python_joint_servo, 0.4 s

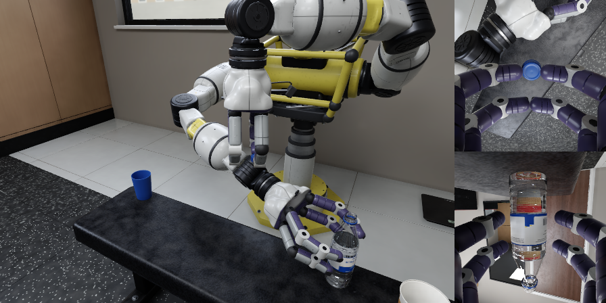R joints 88 6 -96 72 -62 6 52, 870 351 541, 30 92 -26, -95 31 0, 84, tips 29 -55 234, 29 55 235, -29 55 235, -29 -55 235. L joints 128 6 -117 53 -54 90 71, 898 89 739, 1 0 -100, 86 51 0, 26, tips 29 27 211, 29 -24 211, -29 -13 206, -29 12 207. Torso joints 212. Camera 1478 376 1070, -78 -46 -43, -50 86 -1
right.servo_j([1.529, 0.105, -1.672, 1.265, -1.076, 0.106, 0.899])
right.gripper.move(0.084)
right.move_thumb(0.029, -0.055, 0.234)
right.move_index(0.029, 0.055, 0.235)
right.move_middle(-0.029, 0.055, 0.235)
right.move_ring(-0.029, -0.055, 0.235)
left.servo_j([2.230, 0.097, -2.036, 0.923, -0.945, 1.569, 1.242])
left.gripper.move(0.026)
left.move_thumb(0.029, 0.027, 0.211)
left.move_index(0.029, -0.024, 0.211)
left.move_middle(-0.029, -0.013, 0.206)
left.move_ring(-0.029, 0.012, 0.207)
torso.move(0.212)

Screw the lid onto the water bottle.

right.servo_j([1.543, 0.102, -1.697, 1.266, -1.072, 0.083, 0.915])
right.gripper.move(0.082)
right.move_thumb(0.029, -0.053, 0.235)
right.move_index(0.029, 0.052, 0.235)
right.move_middle(-0.029, 0.052, 0.235)
right.move_ring(-0.029, -0.052, 0.235)
left.servo_j([2.230, 0.098, -2.036, 0.925, -0.944, 1.566, 1.246])
left.gripper.move(0.011)
left.move_thumb(0.029, 0.020, 0.208)
left.move_index(0.029, -0.013, 0.206)
